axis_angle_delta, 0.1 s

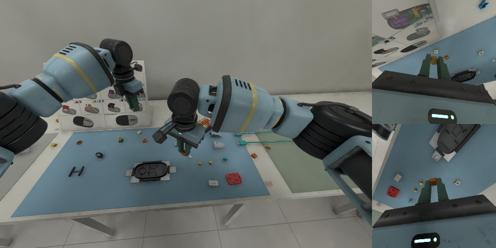R 486 5 81, -1 1 -100, 54 84 1, 16. L 669 216 130, 0 0 -100, -54 -84 -1, 18. Base. Head 0 43. Camera 216 0 457, 73 0 -68, 0 -100 0

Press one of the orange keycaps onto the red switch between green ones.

right position: 0.0 0.0 0.0; gripper: 1.4
left position: 0.0 0.0 0.0; gripper: 1.6
base: 0.8 2.6 1.7
head: 0.0 -0.1
